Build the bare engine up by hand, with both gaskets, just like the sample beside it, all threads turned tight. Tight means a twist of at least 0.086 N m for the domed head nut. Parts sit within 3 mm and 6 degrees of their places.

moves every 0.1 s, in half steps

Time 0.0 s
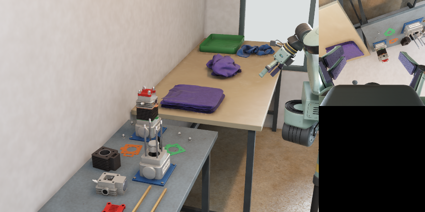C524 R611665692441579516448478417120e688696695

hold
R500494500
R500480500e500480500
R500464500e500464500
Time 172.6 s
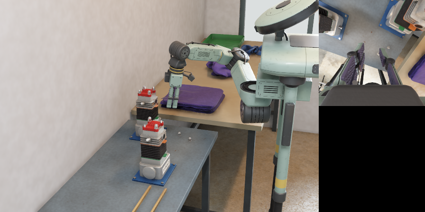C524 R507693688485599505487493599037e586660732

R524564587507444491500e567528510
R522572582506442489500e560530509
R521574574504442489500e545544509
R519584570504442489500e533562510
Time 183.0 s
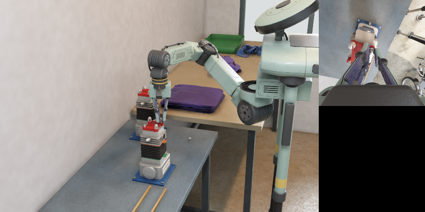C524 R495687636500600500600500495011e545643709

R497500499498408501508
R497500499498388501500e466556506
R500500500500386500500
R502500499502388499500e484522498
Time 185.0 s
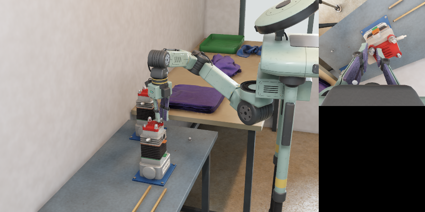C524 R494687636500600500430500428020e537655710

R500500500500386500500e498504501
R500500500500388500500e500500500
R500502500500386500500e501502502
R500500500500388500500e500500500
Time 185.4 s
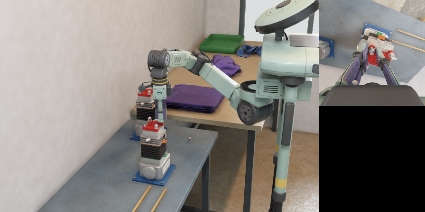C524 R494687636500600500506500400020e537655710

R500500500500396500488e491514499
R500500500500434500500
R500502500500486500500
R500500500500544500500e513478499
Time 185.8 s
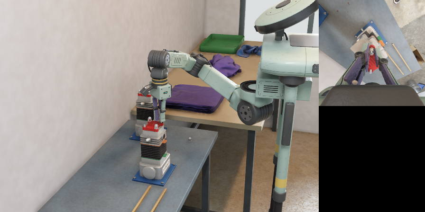C524 R494687636500600500550500414013e536657710

R500500500500588500500
R500500500500608500500e532448499
R500498500500612500500
R500498500500612500500e520468496
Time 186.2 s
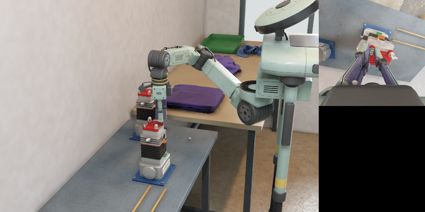C524 R494687636500600500481500402012e541648710

R500498500500612500500e504494498
R500498500500612500500e502496499
R500500500500614500500e499498498
R500500500500612500500e504492498
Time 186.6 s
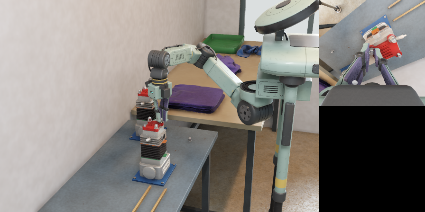C524 R494687636500600500416500445012e542646710

R500500500500614500500e501496497
R500500500500612500500e496504500
R500500500500610500500e499500498
R500500500500610500500e502496499
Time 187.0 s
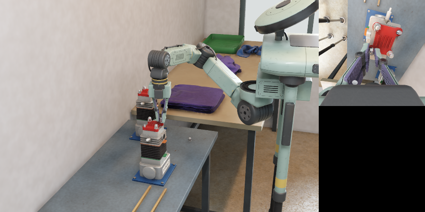C524 R494687636500600500403500524012e543646710

R500500500500612500500e496506500
R500500500500614500500e500500500
R499500498500612500500e502498499
R499500498500614500500e496504500
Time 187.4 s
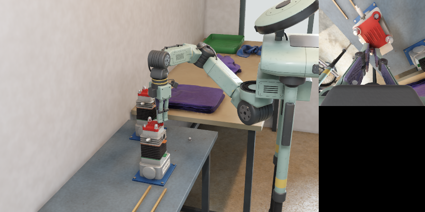C524 R494687636500600500451500587012e543646710

R499500498500612500500e498500501
R499500498500610500500e502496499
R499500498500610500500e498506501
R499500498500612500500e500502500
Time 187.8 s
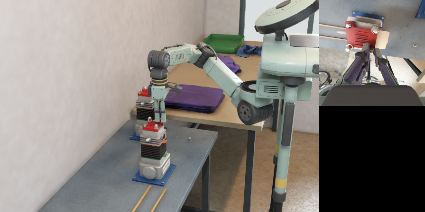C524 R494687636500600500530500595012e542646710

R499500498500612500500e503498501
R499500498501614502500e503496501
R497500499501614502500e501500502
R497500499500612500500e498502501
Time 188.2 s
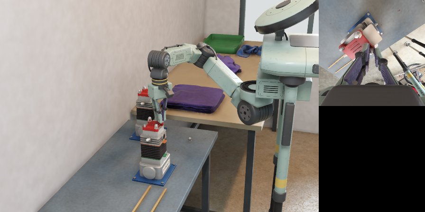C524 R494687636500600500590499544012e542646710

R497500499500604500500
R498500501501568502500
R498500501501526502500
hold
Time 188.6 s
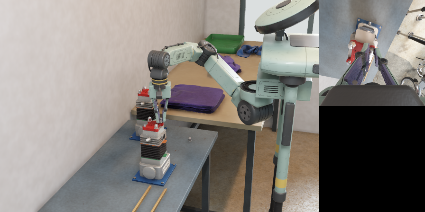C524 R494687636500600500600500495012e544643709

hold
R498498501498454501510
R498498501498410501508
R498498501500388500500
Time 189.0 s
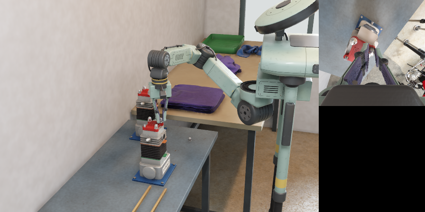C524 R494687636500600500597500526016e541648710

R499502498500386500500e467550499
R501502497500386500500e487520499
R500500500500390500500e496506500
R501498502501388502500e498504501
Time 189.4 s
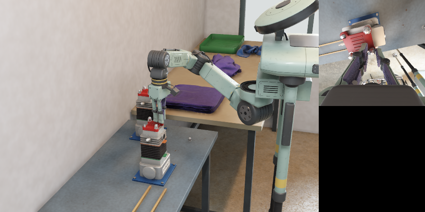C524 R494687636500600500547500588020e537654710

R500500500500388500500e500500500
R500502500500386500500e497502499
R500500500500386500500e500500500
R500500500500388500500e504492500
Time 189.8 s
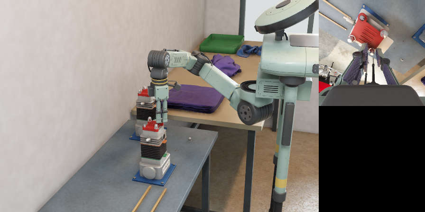C524 R494687636500600500467500595020e537655711

R500500500500388500500e502496499
R500500500500388500500e502496499
R500500500500386500500e497504499
R500500500500388500500e500500500
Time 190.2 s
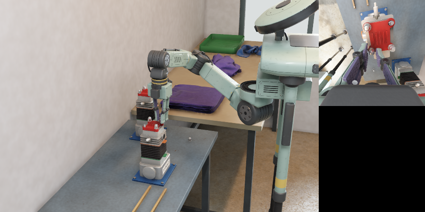C524 R494687636500600500409500541020e537655710

R500500500500388500500e502496499
R500500500500386500500e498504501
R500500500500388500500e500500500
R500500500500386500500e498504501
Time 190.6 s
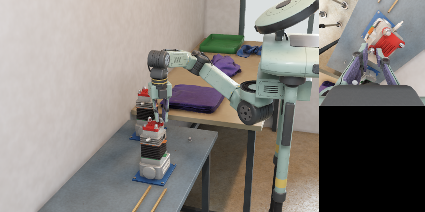C524 R494687636500600500408500462020e537655710

R500500500500388500500e500500500
R500500500500386500500e500500500
R500500500500386500500e503498501
R500500500500386500500e503496501
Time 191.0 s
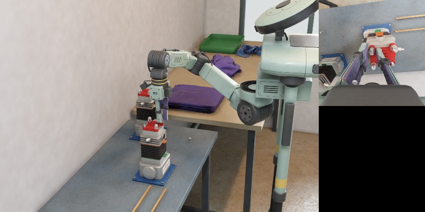C524 R494687636500600500466500406020e537655710

R500500500500388500500e503496501
R500500500500386500500e498504501
R500500500500394500488e487522499
R500500500500434500500
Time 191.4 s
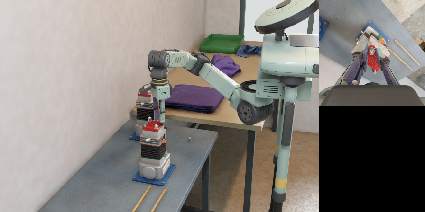C524 R494687636500600500543500410018e536656710

R500500500500486500500
R500500500500544500500e513480501
R500500500500590500500
R500500500500608500500e532448499
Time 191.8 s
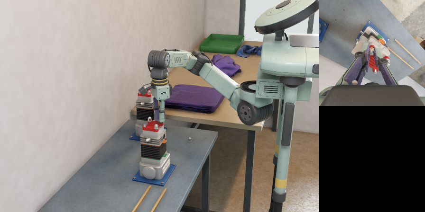C524 R494687636500600500523500403012e538654710

R500500500500614500500
R500500500500612500500e519470498
R500500500500610500500e510482498
R500500500500612500500e504492498
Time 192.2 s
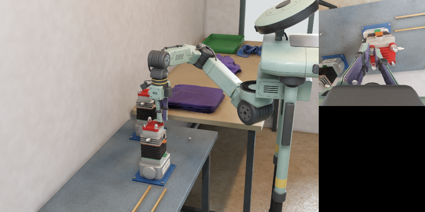C524 R494687636500600500445500416012e542646710

R500500500502614499500e496504500
R500500500500612500500e499502498
R500500500500614500500e502498499
R500500500500614500500e502498499
